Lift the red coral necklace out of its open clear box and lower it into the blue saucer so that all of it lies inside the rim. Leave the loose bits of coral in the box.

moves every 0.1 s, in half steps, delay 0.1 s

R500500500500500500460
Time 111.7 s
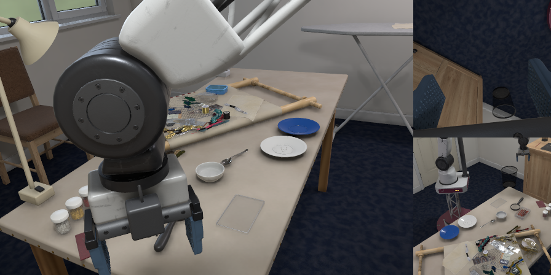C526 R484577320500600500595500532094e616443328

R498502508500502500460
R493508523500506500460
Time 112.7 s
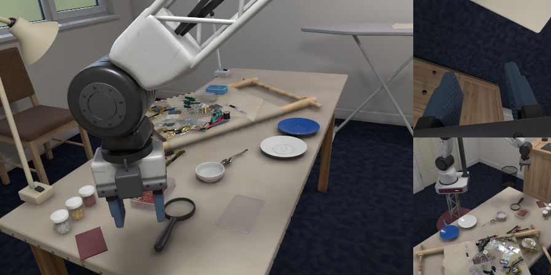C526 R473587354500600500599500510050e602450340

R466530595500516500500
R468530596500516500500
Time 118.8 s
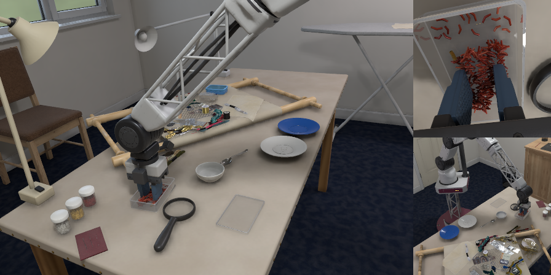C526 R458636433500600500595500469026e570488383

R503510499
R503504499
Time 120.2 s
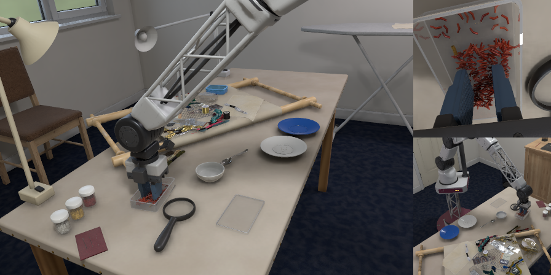C526 R459635433500600500595500468037e570488383

hold
hold
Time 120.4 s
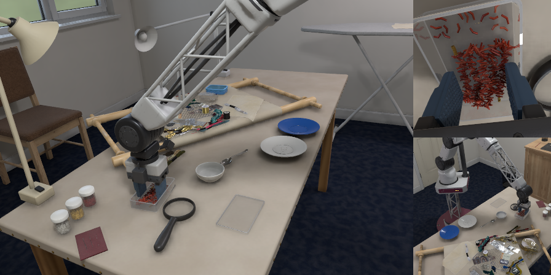C526 R459635433500600500595500468050e570488383

hold
R500502500
R500506500
R500510500
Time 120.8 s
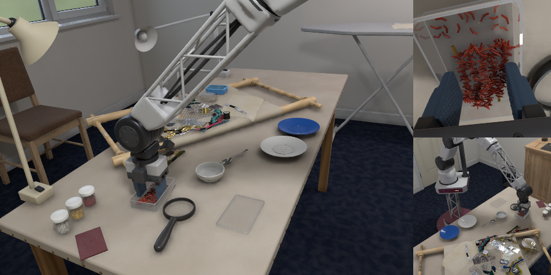C526 R459636433500600500595500468050e570488383

R500510500
R500512500
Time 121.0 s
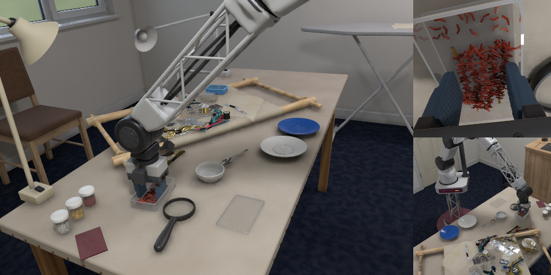C526 R458636433500600500595500468050e570488383

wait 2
R500516500500500500497
R500518500
hold
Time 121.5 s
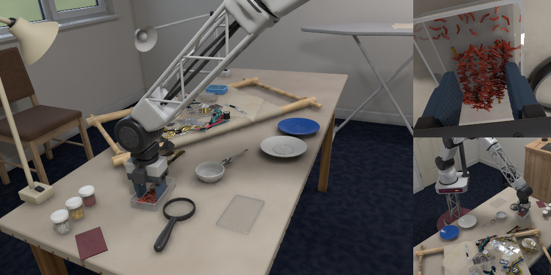C526 R458636433500600500595500468050e570488383

hold
R500518500502500501497
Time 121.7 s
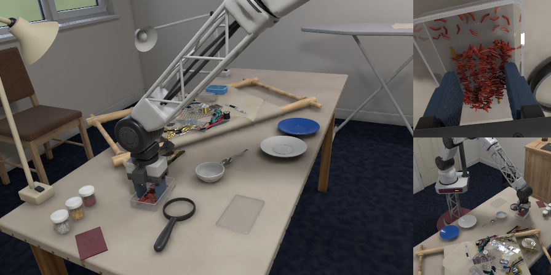C526 R458636433500600500595500468047e570488383

hold
R503518499500500500497
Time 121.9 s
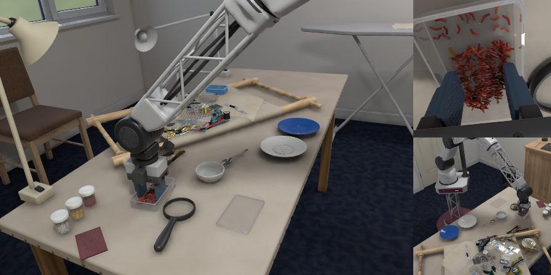C526 R458636433500600500595500468046e570488383

hold
R502518501500500500497
